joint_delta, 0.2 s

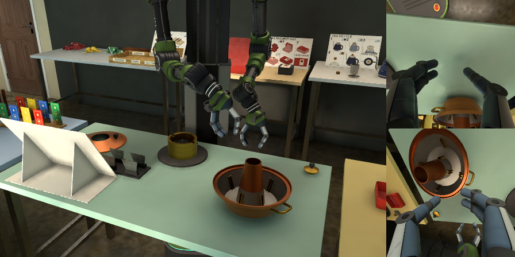R joints -26 11 88 37 -52 137, 558 103 246, 15 28 -95, -48 -82 -32, 38, tips 0 -28 145, 12 27 147, -12 28 147. L joints -18 -30 103 -44 -66 -72, 307 223 79, 21 -7 -97, 34 94 0, 48, tips 0 33 146, 12 -32 146, -12 -32 147. Torso joints 833. Base. Camera 1671 61 736, -92 -7 -40, -8 100 -1

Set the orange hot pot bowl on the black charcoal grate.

R478610326499580488501t500499500i500500500m500500500 L500499500500501500499t500500500i500500500m500500500
